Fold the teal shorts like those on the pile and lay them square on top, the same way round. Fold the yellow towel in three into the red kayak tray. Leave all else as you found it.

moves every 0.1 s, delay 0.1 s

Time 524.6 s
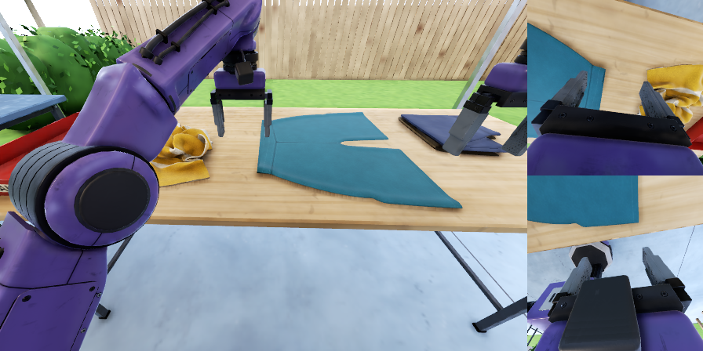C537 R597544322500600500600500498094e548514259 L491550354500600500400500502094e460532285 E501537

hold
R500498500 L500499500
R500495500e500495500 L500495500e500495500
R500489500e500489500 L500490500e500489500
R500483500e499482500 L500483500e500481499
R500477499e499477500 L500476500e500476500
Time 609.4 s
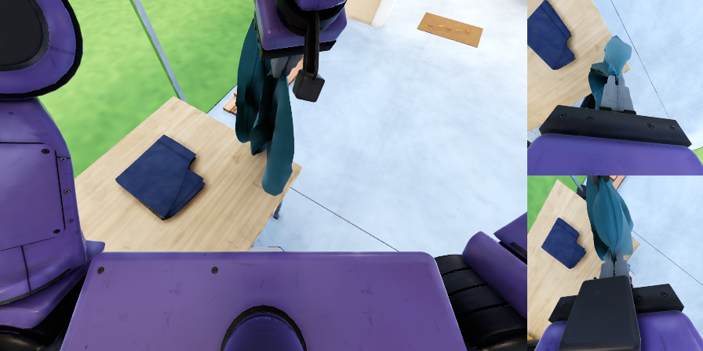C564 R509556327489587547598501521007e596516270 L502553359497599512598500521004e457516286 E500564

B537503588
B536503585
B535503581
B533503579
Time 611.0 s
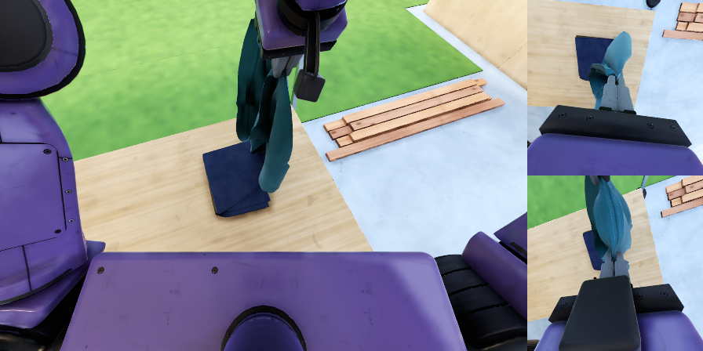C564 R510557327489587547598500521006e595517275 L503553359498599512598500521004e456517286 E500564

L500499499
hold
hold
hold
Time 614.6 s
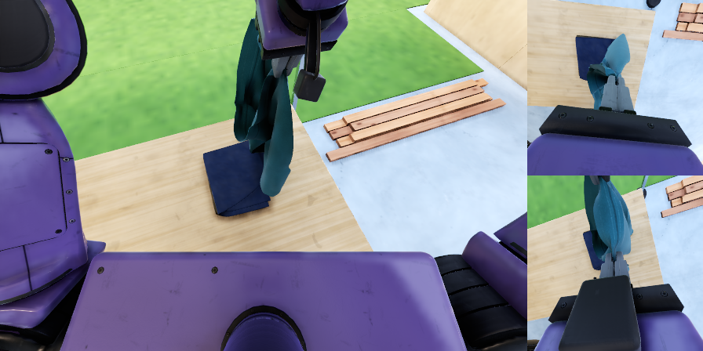C564 R510556328489587547598500521006e595517275 L503553359497599512598500521004e456517286 E500564

hold
hold
hold
hold
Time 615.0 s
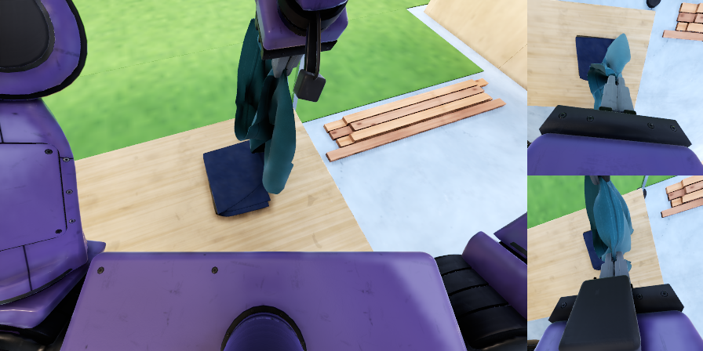C564 R510556328489587547598500521006e595517275 L503553359497599512598500521004e456517286 E500564

hold
hold
hold
hold
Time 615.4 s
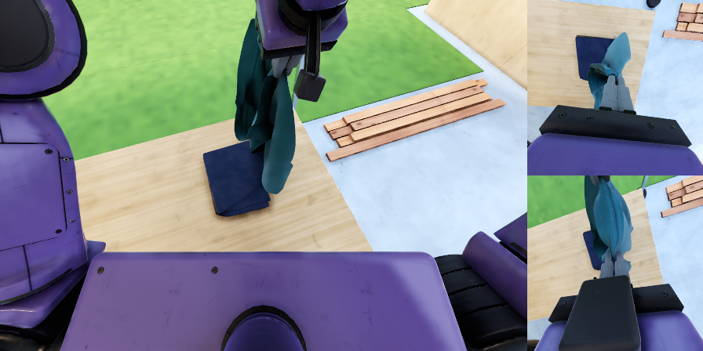C564 R510556328489587547598500521006e595517275 L503553359497599512598500521004e456517286 E500564

hold
hold
hold
hold
hold
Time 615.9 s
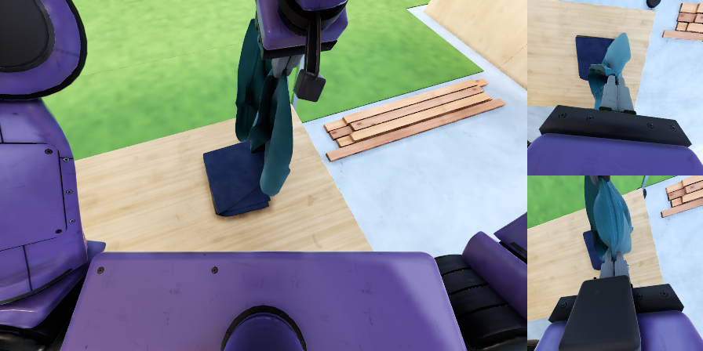C564 R510556328489587547598500521006e595517275 L503553359497599512598500521004e456517286 E500564

hold
hold
hold
hold
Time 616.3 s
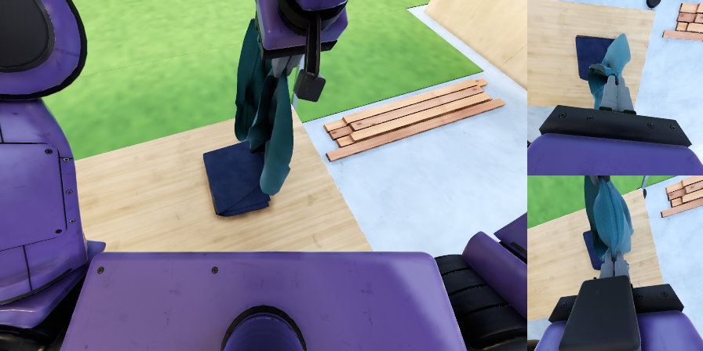C564 R510556328489587547598500521006e595517275 L503553359497599512598500521004e456517286 E500564

hold
hold
hold
hold
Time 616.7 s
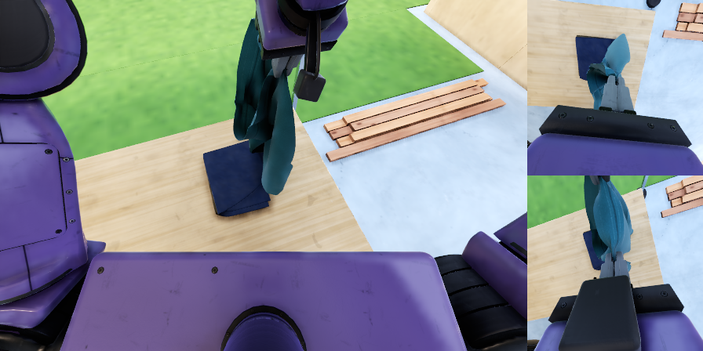C564 R510556328489587547598500521006e595517275 L503553359497599512598500521004e456517286 E500564

hold
hold
hold
hold
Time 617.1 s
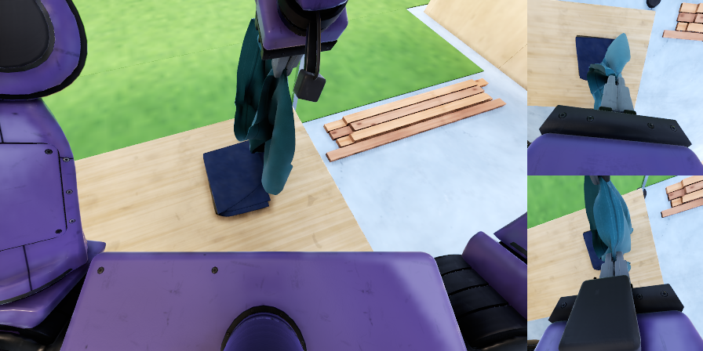C564 R510556328489587547598500521006e595517275 L503553359497599512598500521004e456517286 E500564

hold
hold
hold
hold
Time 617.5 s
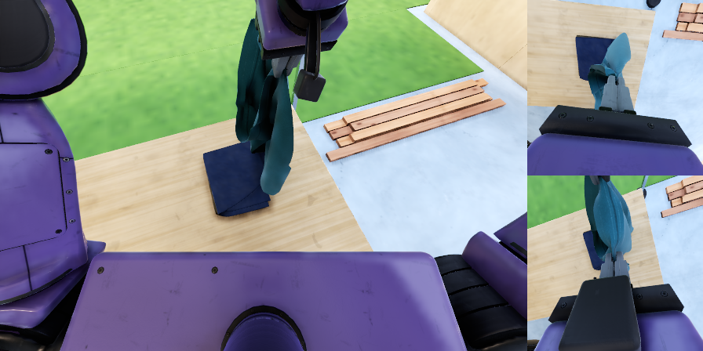C564 R510556328489587547598500521006e595517275 L503553359497599512598500521004e456517286 E500564

hold
hold
hold
hold
hold
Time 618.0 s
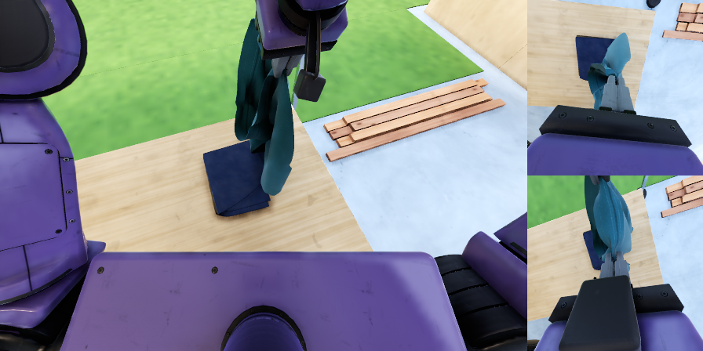C564 R510556328489587547598500521006e595517275 L503553359497599512598500521004e456517286 E500564

hold
hold
hold
hold
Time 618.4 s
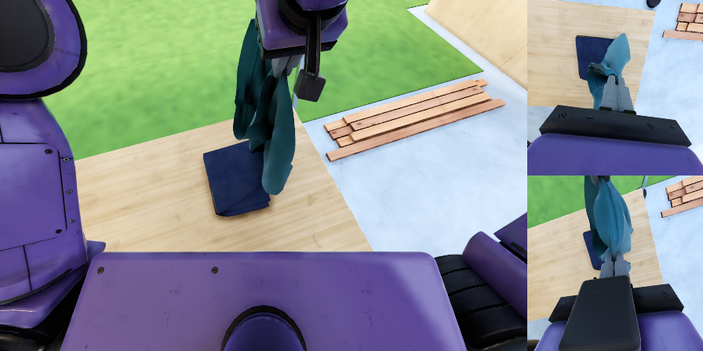C564 R510556328489587547598500521006e595517275 L503553359497599512598500521004e456517286 E500564

hold
hold
hold
hold
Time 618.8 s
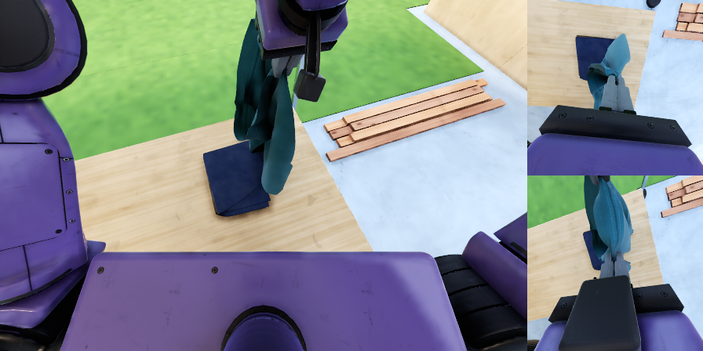C564 R510556328489587547598500521006e595517275 L503553359497599512598500521004e456517286 E500564

hold
hold
hold
hold
hold
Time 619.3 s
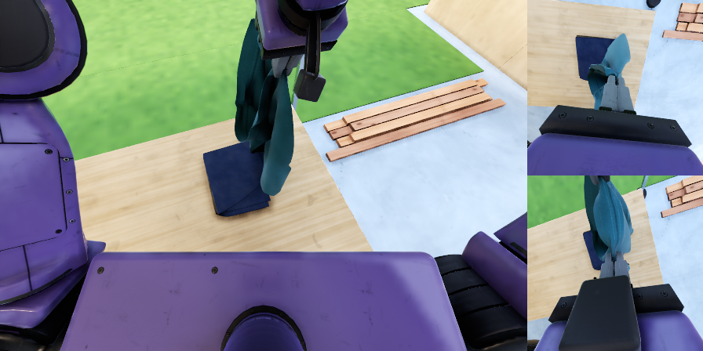C564 R510556328489587547598500521006e595517275 L503553359497599512598500521004e456517286 E500564

hold
hold
hold
hold
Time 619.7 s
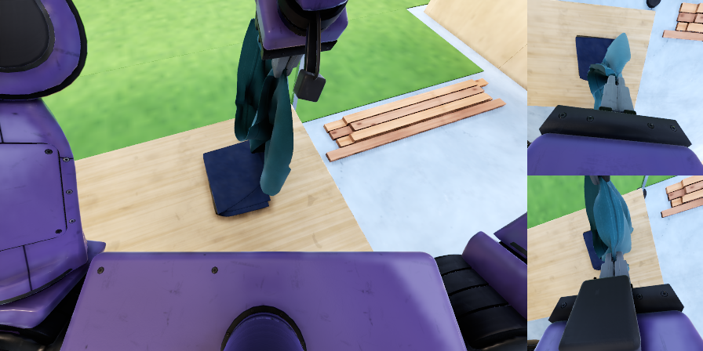C564 R510556328489587547598500521006e595517275 L503553359497599512598500521004e456517286 E500564

hold
B499500498
B497500490
B493500478
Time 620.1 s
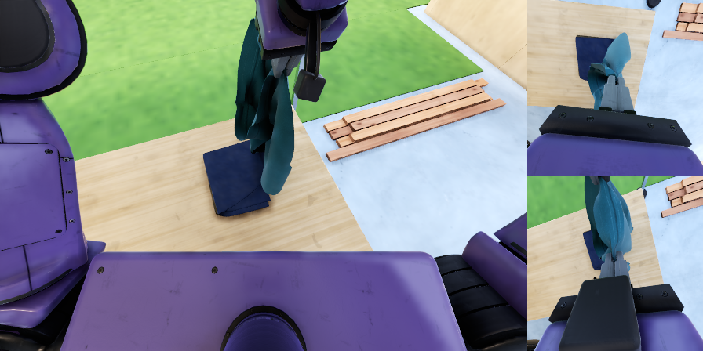C564 R510557328489587547598500521006e595517275 L503553359497599512598500521004e456517286 E500564

L502499498 B489500464
R503499497 B485501452
B482501442
B479501434
